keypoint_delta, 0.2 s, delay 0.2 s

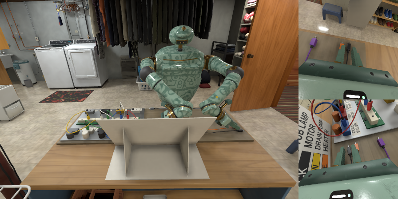R 3 488 641, -82 57 2, 3 1 100, 21. L 469 488 643, 81 58 -3, -4 0 -100, 21. Base. Camera 537, -1 43 90, 100 3 0

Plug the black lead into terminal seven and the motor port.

R500500500500499496501499505 L501509496501500510499500494 B500500500
